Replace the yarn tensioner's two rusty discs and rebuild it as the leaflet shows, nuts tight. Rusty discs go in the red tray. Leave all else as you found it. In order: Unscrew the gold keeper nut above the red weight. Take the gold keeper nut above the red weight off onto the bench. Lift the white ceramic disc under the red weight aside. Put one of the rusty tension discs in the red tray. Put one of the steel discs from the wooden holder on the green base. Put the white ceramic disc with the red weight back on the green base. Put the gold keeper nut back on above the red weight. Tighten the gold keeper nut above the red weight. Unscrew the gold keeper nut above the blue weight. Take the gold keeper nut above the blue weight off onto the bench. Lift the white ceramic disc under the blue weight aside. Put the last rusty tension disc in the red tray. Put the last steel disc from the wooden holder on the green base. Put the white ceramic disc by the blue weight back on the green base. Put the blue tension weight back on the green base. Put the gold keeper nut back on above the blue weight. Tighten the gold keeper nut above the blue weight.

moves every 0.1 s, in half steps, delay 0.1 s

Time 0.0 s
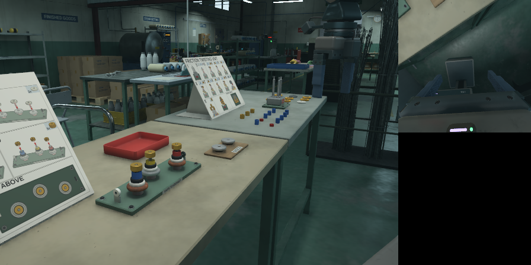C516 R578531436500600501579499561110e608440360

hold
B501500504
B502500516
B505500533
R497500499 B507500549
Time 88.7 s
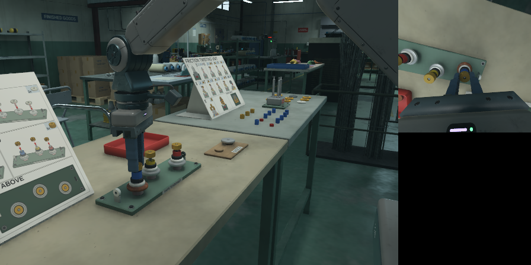C516 R465565406500600500496500400023e530470359

R500500500498384501500
R500500500500384500500
R500500500498384501500
R502500499498384501500
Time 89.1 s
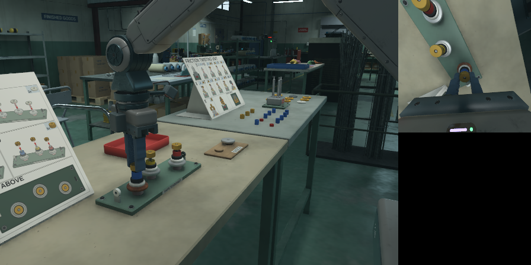C516 R465565406500600500572500431023e533467365

R502500499498384501500
R502500499498386501500
R500500500498386501500
R500500500498384501500
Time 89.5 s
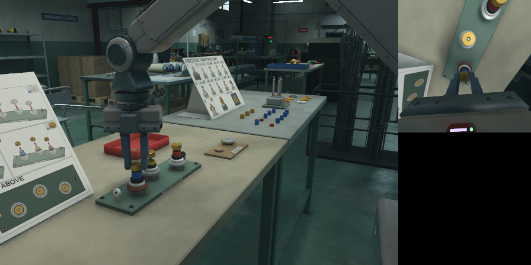C516 R466565406500600500600500509023e536466371

R500500500498384501500
R500500500498386501500
R502500499498386501500
R502500499498384501500e515502537
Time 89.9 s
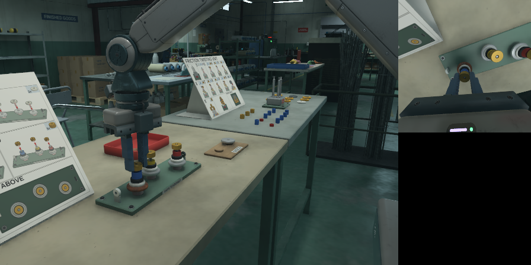C516 R466565406500600500567500574023e538466378

R502500499498384501500
R502500499498384501500
R501500497498384501500
R501500497498386501500
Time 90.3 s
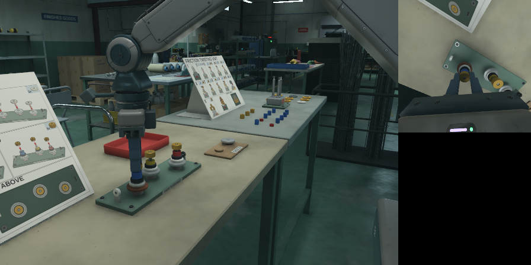C516 R466565406500600501488499599023e541467385

R501500497498386501500
R501500497497384499500
R501500497497384499500
R501498497498384501500
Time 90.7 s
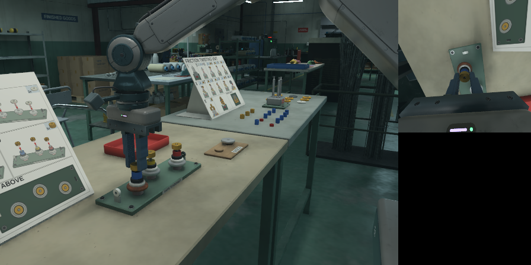C516 R466565406500600501412500547023e543468391

R501498497498384501500
R501498497497384499500
R501498497497386499500
R501498497498386501500
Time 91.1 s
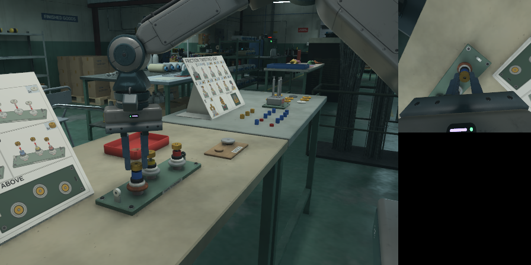C516 R466565406500600501407500464023e546471398

R501498497498384501500
R501498497498390501500
R501498497498420501500
R501498497498456501510
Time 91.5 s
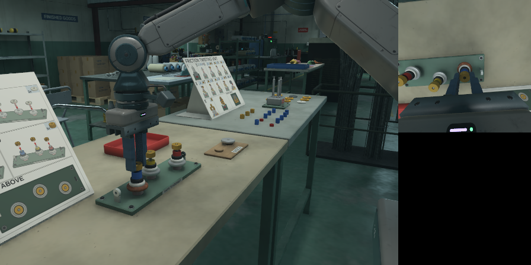C516 R466565406500600501454501411023e548474405

R501498497498482501507
hold
hold
hold
hold
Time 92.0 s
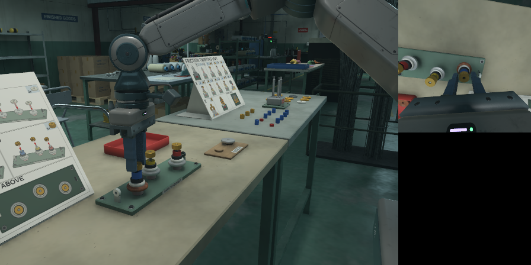C516 R466565406500600500473500404030e548475406

R500500500499546498500
R500500500499594498500e493488479
R498500501502614499500
R501500502502616499500
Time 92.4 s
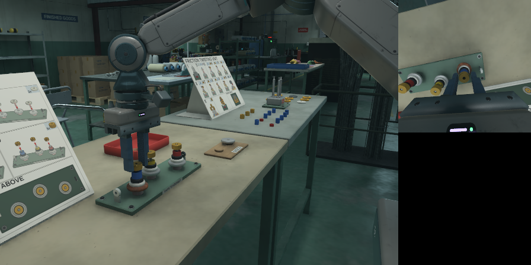C516 R466565405500600500435500424030e547474404

R501500502502616499500
R500500500500616500500
R500500500500616500500
R500500500501614497500
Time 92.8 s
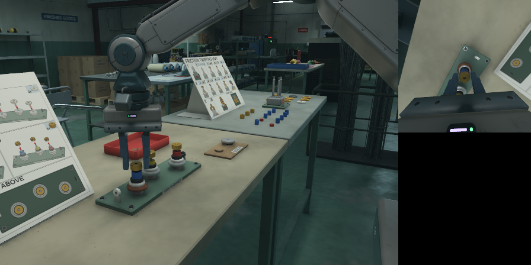C516 R466565406499600500400499500030e545470397

R500500500501614497500
R500500500500616500500
R502500499500616500500
R500498500502614499500
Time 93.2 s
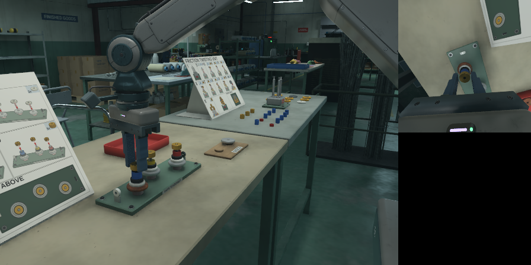C516 R466565406500600500434500575030e543468390

R500498500501614497500
R500500500499616498500
R501502502500616500500
R500500500502616499500
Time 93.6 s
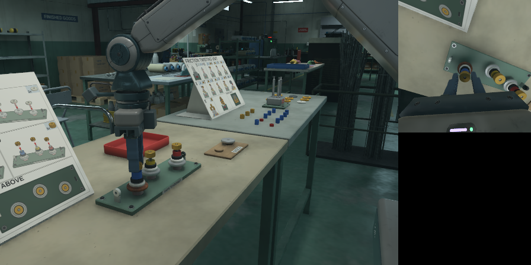C516 R466565406500600500503500600030e541466383

R500500500502614499500
R500500500500614500500
R500500500500616500500
R500498500500616500500e492502477
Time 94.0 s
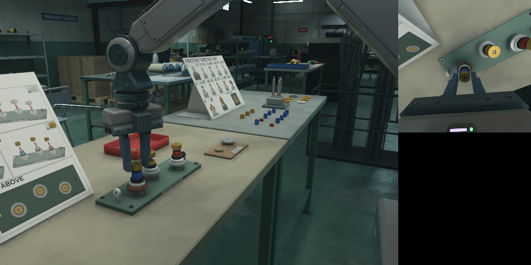C516 R466565406500600500583500555030e538466377

R500500500500614500500
R501500502499614498500
R500500500501616497500
R500500500502616499500
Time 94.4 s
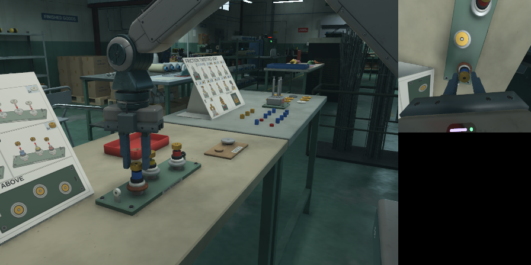C516 R466565406500600499596500474030e536467371

R500500500502616499500
R501500502500614500500
R500500500500614500500
R500500500500616500500
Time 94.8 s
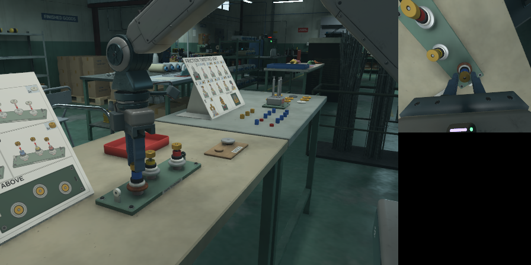C516 R466565406500600500544500410030e533468365

R500500500502616499500
R500500500501608497500
R500500500500578500500
R501500502500544500469
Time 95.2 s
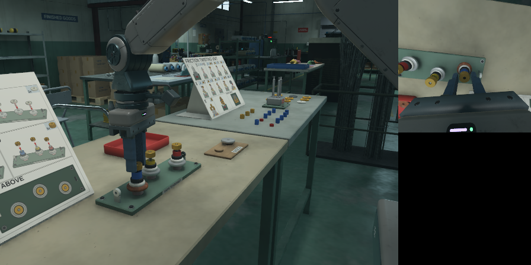C516 R465565406500600500465500406030e530470358

R501500502500520500500
R500500500
hold
hold
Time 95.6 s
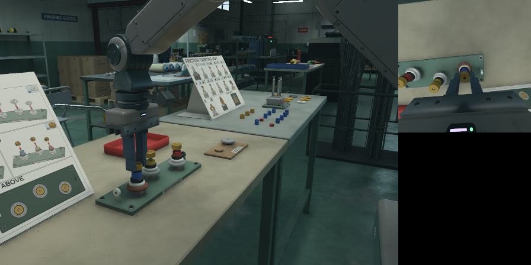C516 R466565406500600500453500412023e529471357

hold
R500500500500452500500
R500500500500404500500
R500500500500386500500
R500500500500384500500
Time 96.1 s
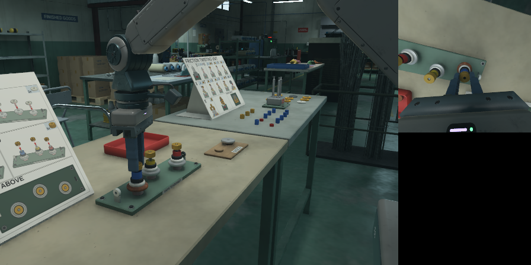C516 R466565406500600500495500400023e530470359

R500500500498384501500
R500500500498384501500
R500500500498386501500
R500500500498386501500
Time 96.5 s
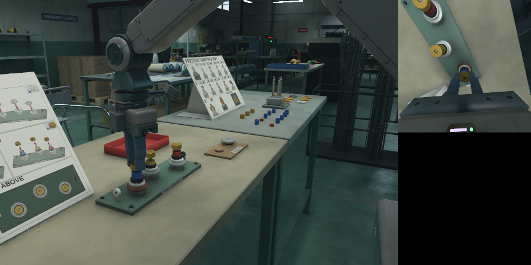C516 R466565406500600500565500424023e533468365

R500500500498384501500
R500500500498384501500
R500500500498384501500
R502500499498386501500
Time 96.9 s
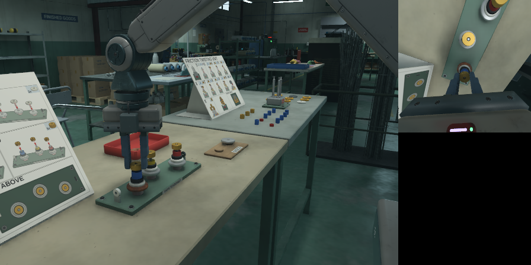C516 R466565406500600501600500509023e536466372

R502500499498386501500
R502500499498384501500
R502500499498384501500
R502500499498384501500
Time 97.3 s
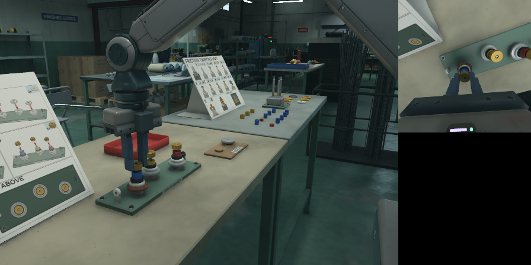C516 R465565406500600501559499581023e539466378

R502500499497384499500
R502500499497386499500
R502500499498386501500
R502500499498384501500
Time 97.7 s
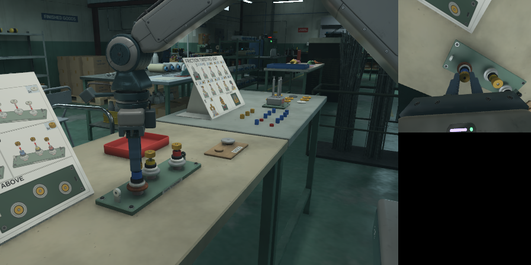C516 R465565406500600501478499597023e541467384

R502500499497384499500
R502500499497386499500e512510541
R502500499498386501500
R502500499498384501500
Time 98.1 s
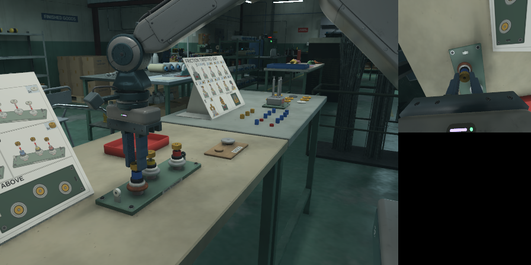C516 R465565406500600501412499547023e544468391

R502500499498384501500
R502498499498384501500
R499498498498384501500
R499498498498386501500
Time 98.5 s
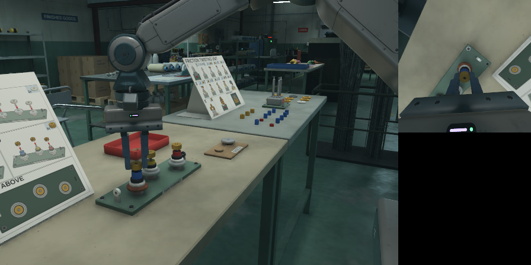C516 R466565406500600500407500464023e546471398

R499498498498386501500
R499498498498390501500
R500500500498420501500
R500500500500456500500
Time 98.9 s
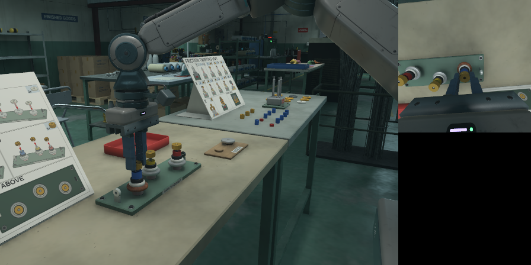C516 R466565406500600500461500408023e548474405

R500498500500482500500
R502496499
R500496500
hold
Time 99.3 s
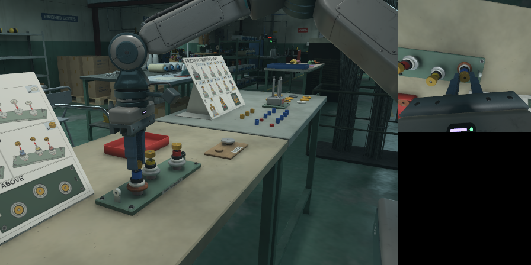C516 R466564406500600500473500404023e548475407

hold
hold
R502484499
R503468497500504500500
R512464479500532500500
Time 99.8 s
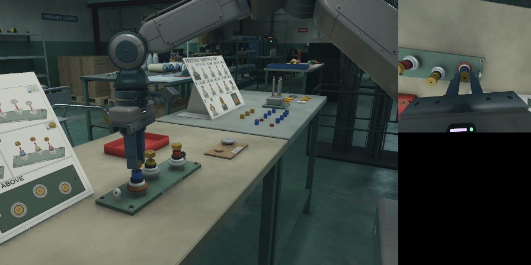C516 R466564406500600500473500404023e548475406

R523472459500564500500
R530484440502584499500
R535496431501594497500
R533518432499598498500
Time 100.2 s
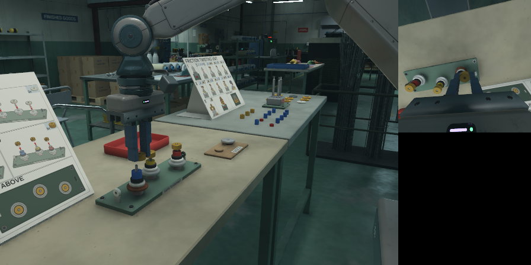C516 R470557398500600500438500422023e552467399

R531536442500600500500
R524556456502600499500
R515570471501600497500
R508578483499600498500
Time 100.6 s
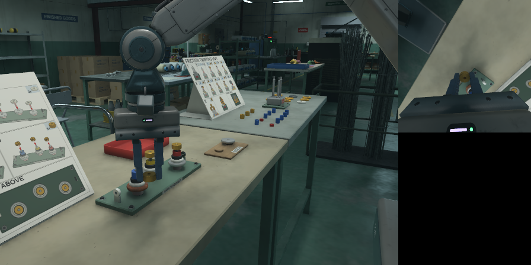C516 R476564385500600500401500484023e551461388

R504576494500594500500
R503560497500560500500
R502540499500524500500
R503520501
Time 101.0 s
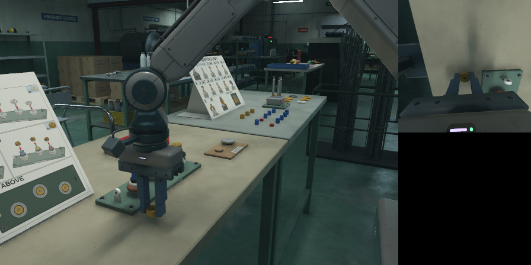C516 R477579383500600500409500542023e544464384

hold
hold
hold
R498500501500500500511
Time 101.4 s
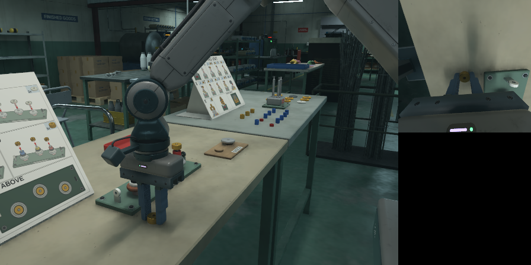C516 R477582383500600500411500546023e543465384

R498498501
R500486500
R502470499500508500509
R500446500502542499500
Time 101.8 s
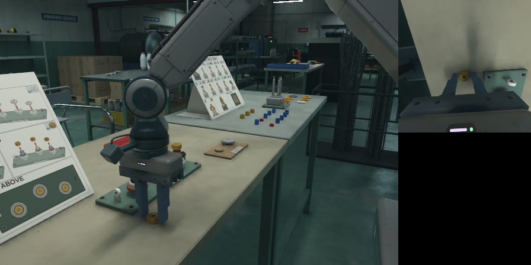C516 R477581383500600500411500546034e543465384

R499426503502578499500
R493416510500594500500
R488422523500598500500
R477442546500600500500
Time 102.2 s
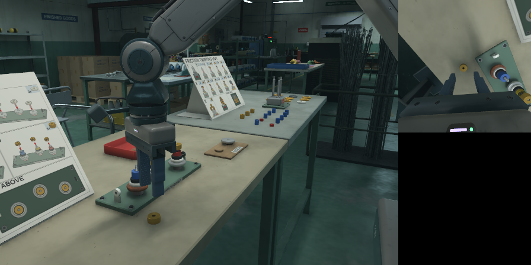C516 R476565385500600500450500587043e549458378

R467464562502600499500e486512504
R462486575499600498500
R462500575499594498500
R470512560500568500500
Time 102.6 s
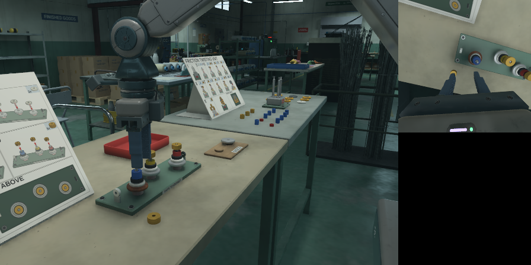C516 R469558398500600500522500598043e547460377

R479520540502540499500
R490514522500518500500
hold
R501500502
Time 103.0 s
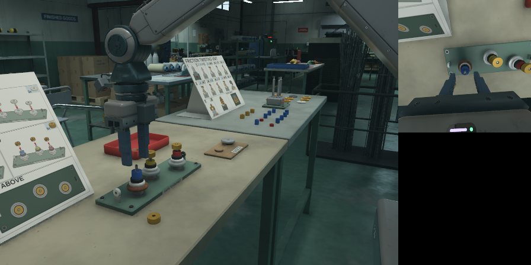C516 R465561406501600499547500588043e541465380

hold
R500504500
R501524502
R499548503
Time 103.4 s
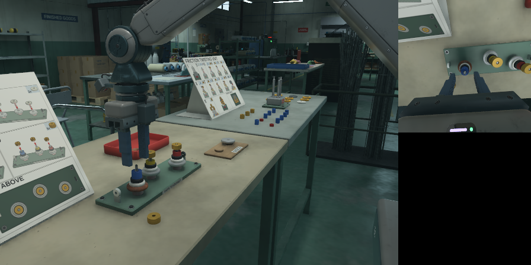C516 R466562406500600500547500588043e541465380

R499560503
R500556500503500501494
R500534500
R500514500500500500500
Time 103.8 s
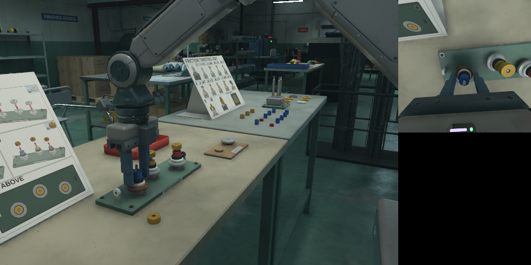C516 R465573406500600501547499588037e537469382

hold
hold
R500500500500500500497
hold
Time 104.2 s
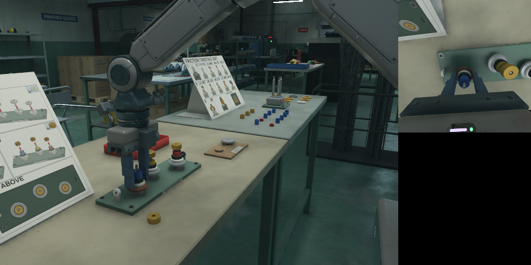C516 R465574406500600500547500588034e536470382

R500500500500500500465
hold
hold
hold
R500486500
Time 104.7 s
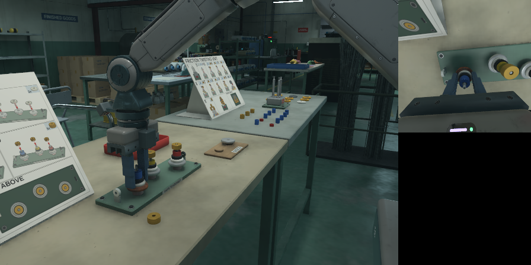C516 R465574406500600500547500588032e536470382

R500470500
R500458500
R502454499
R500452500
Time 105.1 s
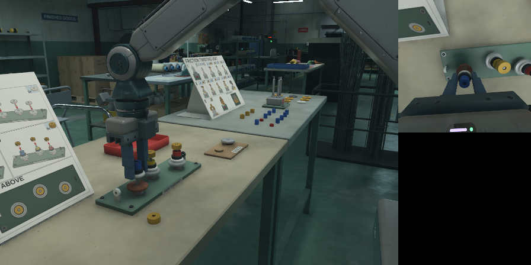C516 R465568406500600500547500588032e538468381

R503452497
R517460490
R537472481
R557490472
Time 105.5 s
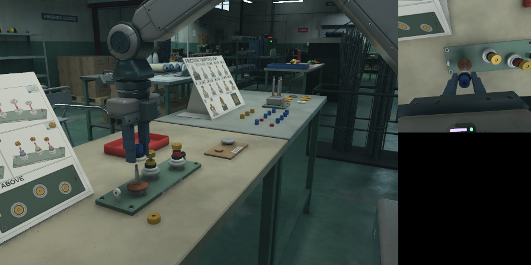C516 R467559405500600500547500588032e542464379

R568512467
R561546470
R543576478
R523590487
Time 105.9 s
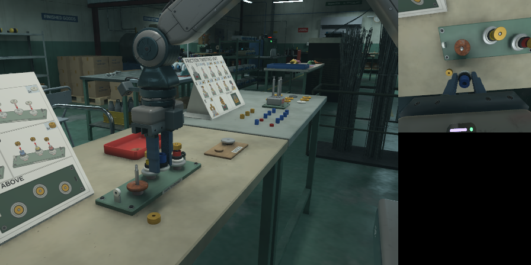C516 R481564398500600500547500588032e550457375

R511588495
R504566498
R500542500
R500518500
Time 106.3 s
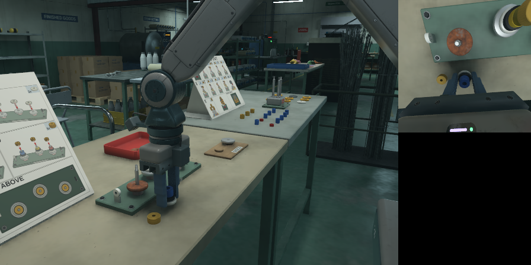C516 R482581397500600500547500588032e544462378

hold
hold
hold
R499500498500500500511
hold
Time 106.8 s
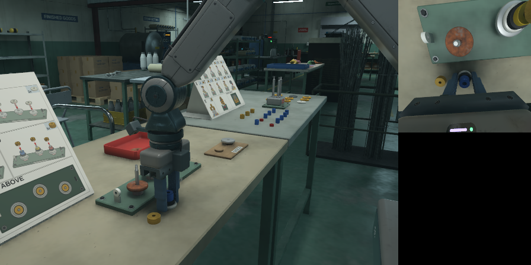C516 R483582397500600500547500588032e543463378

R500500500
hold
R500494500
R500484500
R500468500
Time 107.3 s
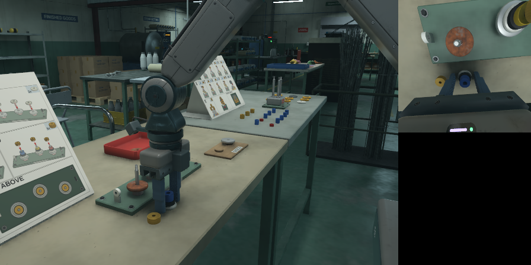C516 R483582397500600500547500588043e543463378

R500454500
R496436502504500509512
R490414507513500523500
R473414517517500532500
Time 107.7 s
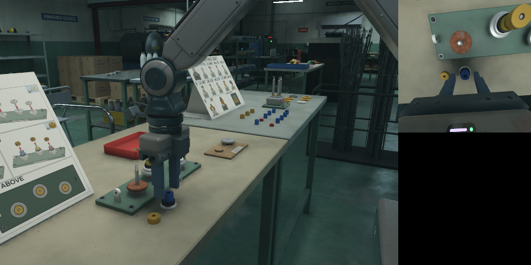C516 R482573397498600501547500588055e548458376

R445434529518500534500
R427470538516500530500
R429500537514500526500
R448532530514502526500
